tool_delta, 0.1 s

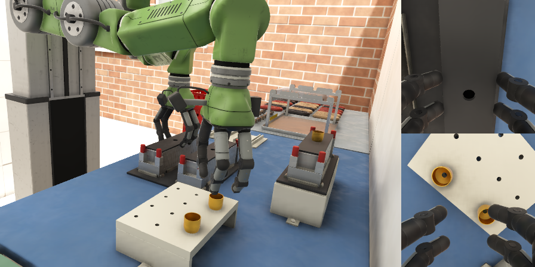R 47 198 454, 0 100 0, -27 0 96, 41, tips 18 -29 146, 18 29 146, -18 29 147, -18 -29 146. L -50 251 822, 0 100 0, -88 0 48, 54, tips 19 36 147, 18 -34 146, -18 -34 147, -18 36 147. Base. Camera 325, 2 27 96, 100 -8 0

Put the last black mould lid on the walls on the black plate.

R477523519500500500501t500500500i500500500m500500500r500500500 L499500500500500500502t500502500i500499500m500499500r500502500 B500500500
